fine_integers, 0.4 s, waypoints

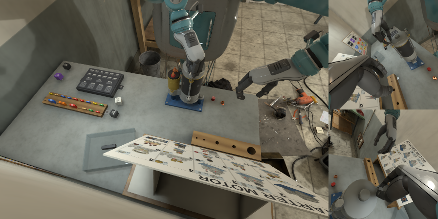R 436 57 253, 1 0 -100, 77 63 1, 2, tips 15 35 124, 16 61 125, 6 44 66. L 496 249 262, 0 0 -100, -24 97 0, 36, tips 15 -21 124, 24 -72 125, 6 -72 125. Base. Camera 847 83 668, -49 -16 -85, -26 97 -4
43563,5733,25336,13426,28317,142,233,1505,3513,12411,1622,6089,12538,625,4402,6624,49550,24890,26226,-3772,31156,52,3620,1543,-2106,12410,2357,-7248,12548,648,-7204,12538,0,0,0

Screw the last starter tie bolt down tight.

43599,5731,25339,2567,31297,192,633,1505,3213,12411,1622,6289,12538,622,4402,6642,49548,24926,26226,-3775,31159,51,3638,1557,-2083,12412,2335,-7238,12547,645,-7223,12544,2,5,1
